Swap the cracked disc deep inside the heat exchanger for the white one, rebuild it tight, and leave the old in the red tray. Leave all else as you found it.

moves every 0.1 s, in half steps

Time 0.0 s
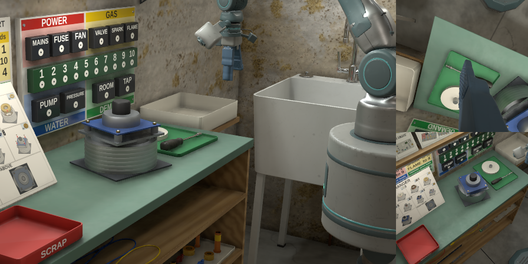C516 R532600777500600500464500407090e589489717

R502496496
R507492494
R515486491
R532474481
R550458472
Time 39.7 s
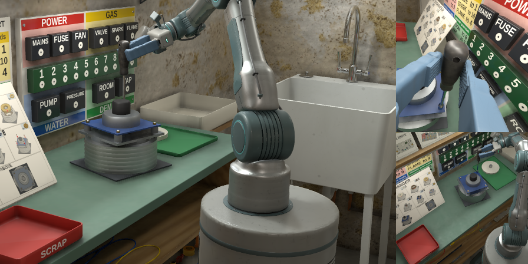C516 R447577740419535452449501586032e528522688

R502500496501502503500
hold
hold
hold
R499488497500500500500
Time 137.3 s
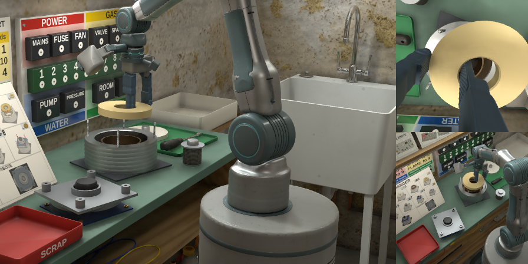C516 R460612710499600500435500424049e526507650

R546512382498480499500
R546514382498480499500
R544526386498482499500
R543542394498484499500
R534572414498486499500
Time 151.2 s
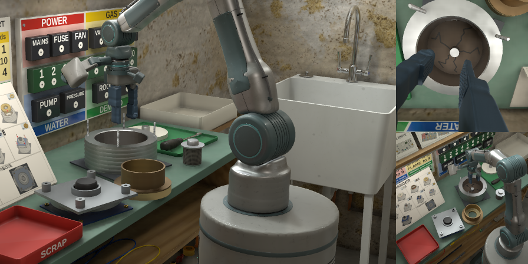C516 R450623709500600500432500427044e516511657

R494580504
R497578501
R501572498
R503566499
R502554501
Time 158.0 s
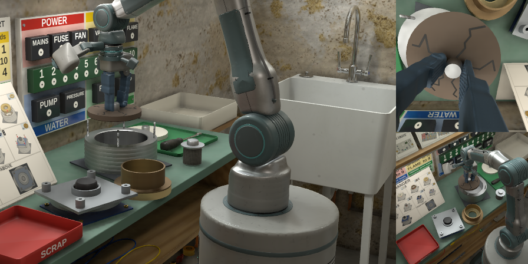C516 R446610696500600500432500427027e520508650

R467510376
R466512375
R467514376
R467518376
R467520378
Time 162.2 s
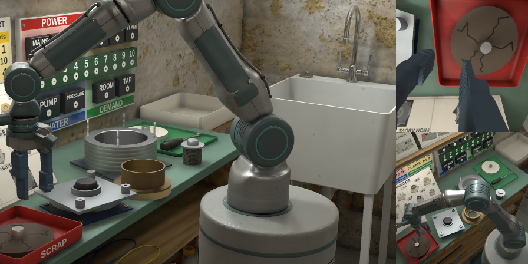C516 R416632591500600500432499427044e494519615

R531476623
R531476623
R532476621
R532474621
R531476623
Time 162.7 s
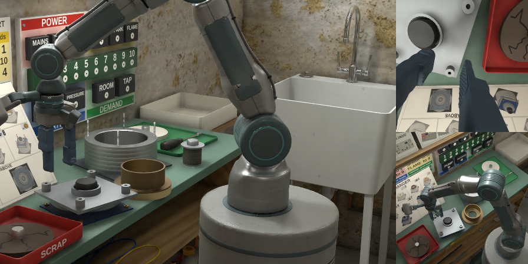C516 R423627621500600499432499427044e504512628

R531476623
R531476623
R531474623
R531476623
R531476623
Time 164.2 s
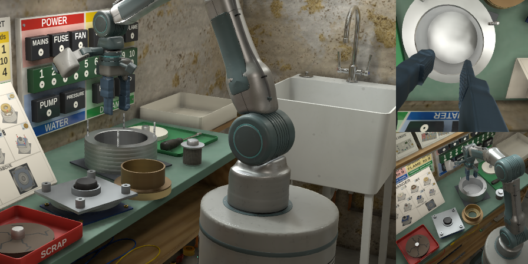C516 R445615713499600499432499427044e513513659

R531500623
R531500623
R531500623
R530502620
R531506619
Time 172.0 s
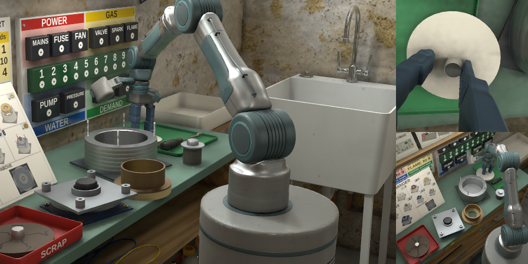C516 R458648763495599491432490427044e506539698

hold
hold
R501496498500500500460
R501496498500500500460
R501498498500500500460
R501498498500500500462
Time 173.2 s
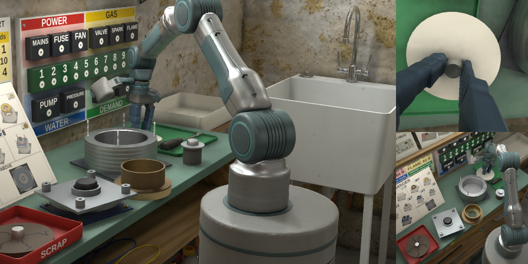C516 R458648763495599491432490427027e506539698

R501442498508500497500
R503424497508500497500
R503412499509500495500
R502412496509500495500
R498410490506500496500
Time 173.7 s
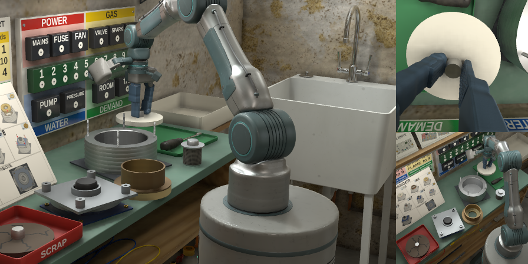C516 R458628763499600498432498427026e508532691

R498410475505500498500
R494418445
R489432412
R482456387
R482478378
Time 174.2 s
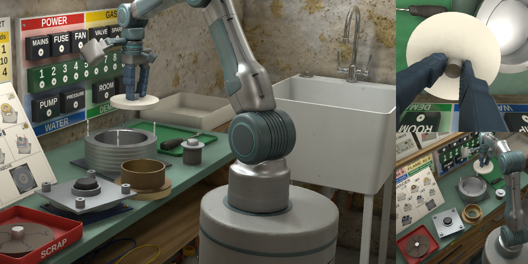C516 R456613748499600501432500427026e512520676

R482492374
R482494374
R483494376
R483498385
R488518414
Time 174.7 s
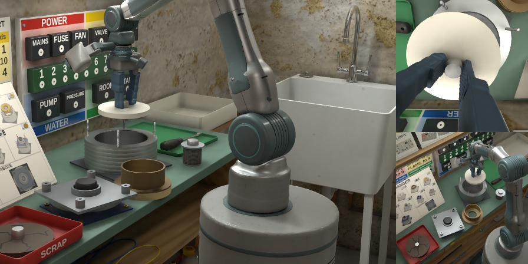C516 R451613715500600501432500427026e517511659

R493542447
R497560477
R499564493
R501556498
R503542499
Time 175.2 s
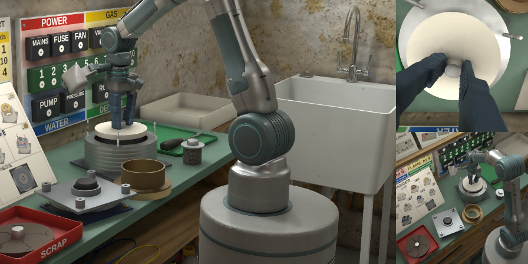C516 R450626711500600500432500427026e514513659

R503526499
R501516498
R501508498
hold
hold
hold
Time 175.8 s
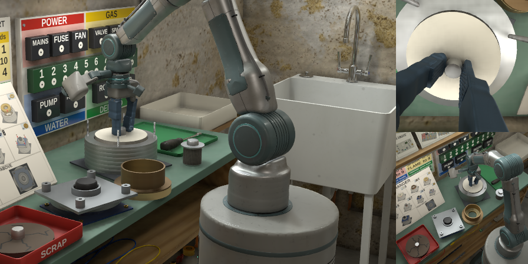C516 R450631711500600500432500427026e512514661

R501496498
R501498498
R501506498
R501516498
R501532498
R501542498
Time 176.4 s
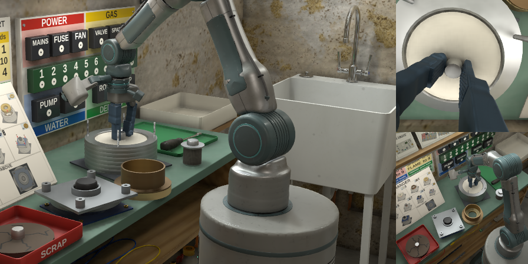C516 R450636711500600500432500427026e510515662

R501550498
R501548498
R501540498
R501530498
R503520499
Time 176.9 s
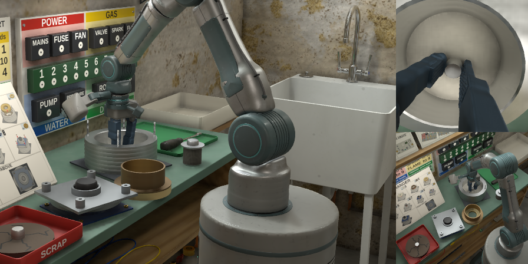C516 R450647711500600500432500427026e505518666

R503512499
R501504498
R501500498500500500517
hold
hold
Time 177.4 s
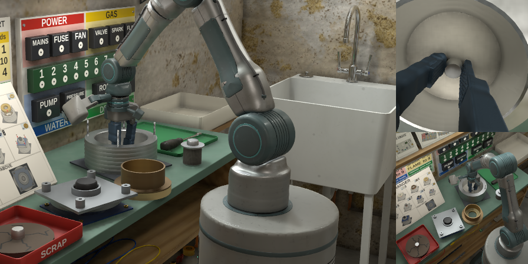C516 R450648711500600499432499427031e505519667

hold
hold
hold
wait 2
R498488495
R497474492
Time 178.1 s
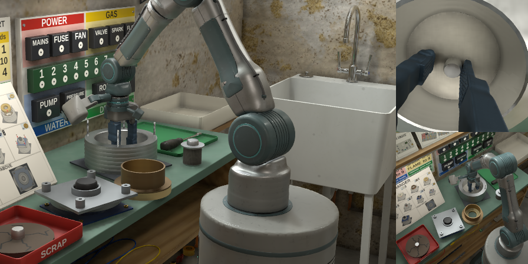C516 R450647711500600500432500427044e505519667

R495446491
R498422495
R500396496
R502382495500500500480
R505378485500498500500
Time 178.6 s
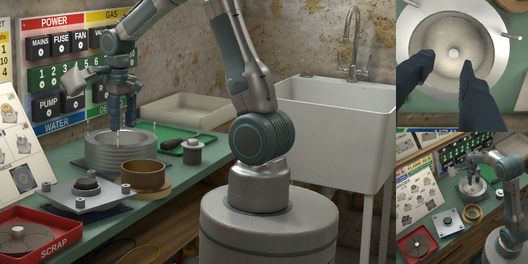C516 R450625710499600500432500427044e513513659

R510390467500496500500
R521430433500490500500
R531472400501486498500
R538502379499484497500
R539512377498484499500
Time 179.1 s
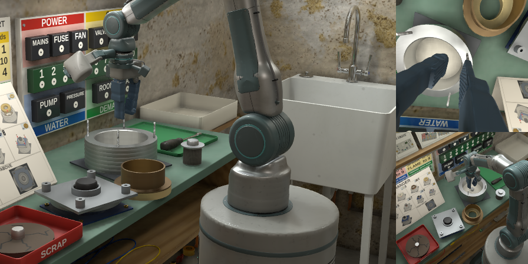C516 R456614689500600501439501420024e526506645

R540518380498484499500
R537524381498484499500
R536534385498484499500
R536546389497486501500
R533552401497488501500
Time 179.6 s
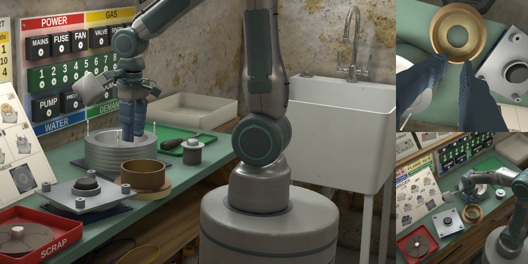C516 R464621663500600501450501414024e538503635

R527552416498488499500
R519540438498492499500
R513526462497494501500
R508510482497498501500
hold
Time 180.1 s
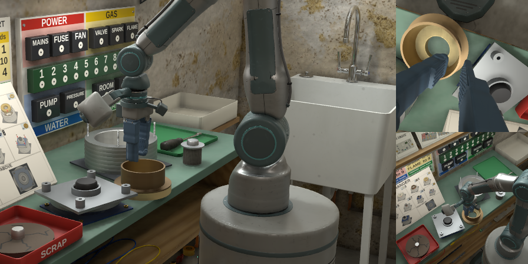C516 R468630649500600500455500410024e539503633

hold
hold
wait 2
R504498502
hold
hold
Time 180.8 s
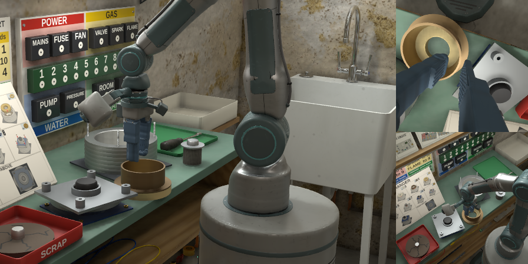C516 R469630649500600500455500411024e539503633

hold
R495508502
R489520506
R489540506
R495554502
R502556501
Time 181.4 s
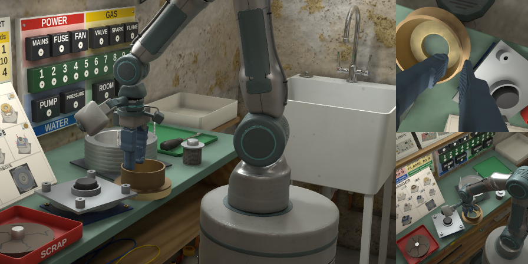C516 R467637650500600500455500411024e531504635

R504546502
R503530503
R503520503
R504510502
hold
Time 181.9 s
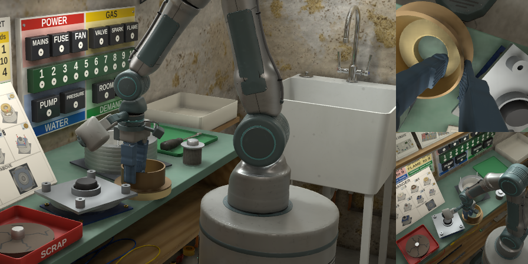C516 R467645651500600500455500411024e524506637

hold
R502498501500500500476
hold
hold
hold
hold
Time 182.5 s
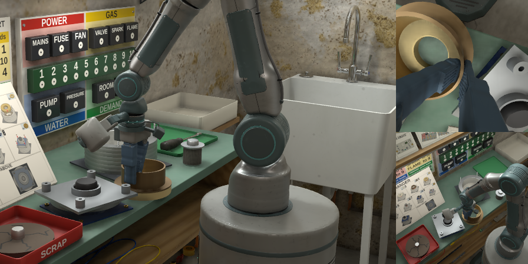C516 R467645651500600500455500411005e523506637

hold
hold
hold
R500484500
R500468500
R501444503
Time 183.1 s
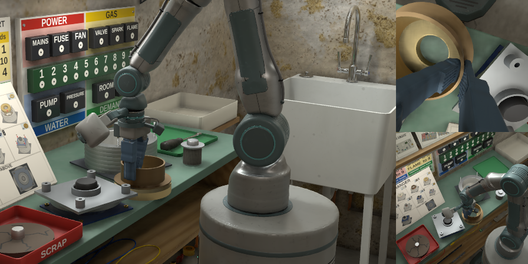C516 R467642651500600500455500411004e526505637

R500424504
R496404514502502501500
R489392524500504500500
R481392544501508498500
R472404564501510498500
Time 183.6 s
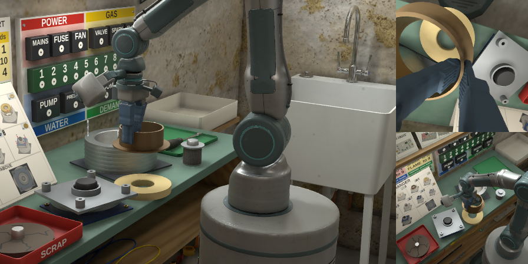C516 R464618657500600500452500412004e540503633

R462432586503514499500
R455458601502516501500
R452478608503516499500
R451484612503516499500
R451486612502518501500
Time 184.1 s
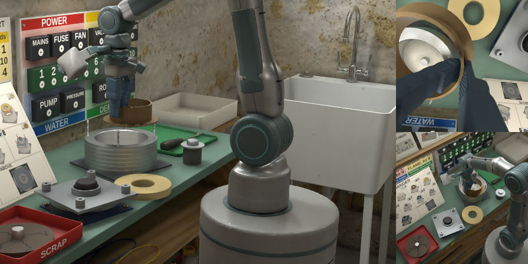C516 R452609683500600499440500420004e529505641

R452488608502518501500
R458502595502516501500
R464520576504512500500
R477542547
R488556521504504502500
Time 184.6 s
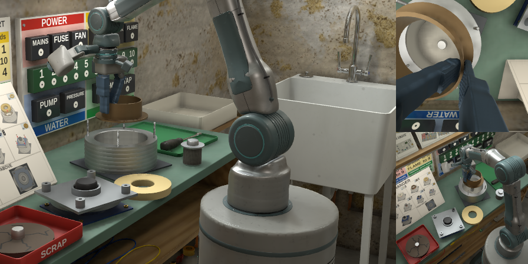C516 R443614703500600500432500426004e515510653

R498566505502502501500
R500566500
R501554498
R502538496
R503524497
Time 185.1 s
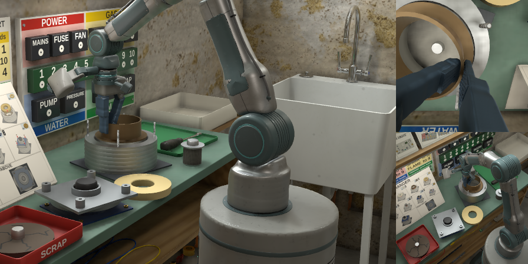C516 R443628703500600500432500427004e510514657

R501518498
R501508498
hold
hold
hold
hold
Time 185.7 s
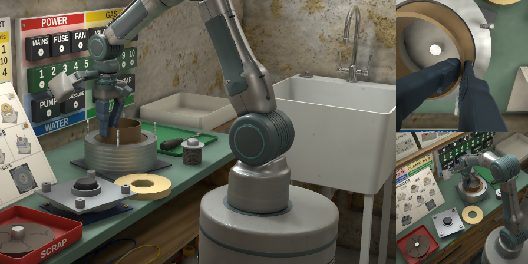C516 R443630703500600500432500427004e509514658

R503506499
R503518499
R501536498
R501546498
R501544498
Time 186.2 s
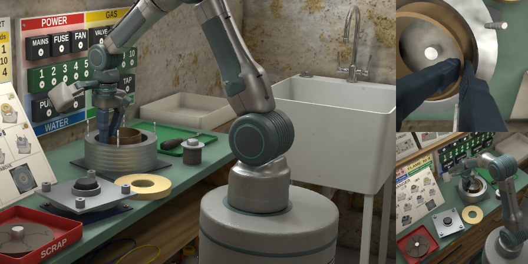C516 R443638703500600500432500427004e506516660

R503534499
R503524499
R501514498
R501504498
R501500498500500500518
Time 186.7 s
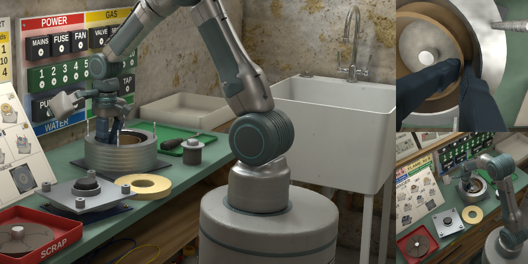C516 R443643703500600500432500427004e503518662

hold
hold
hold
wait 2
R500486496
R500470496
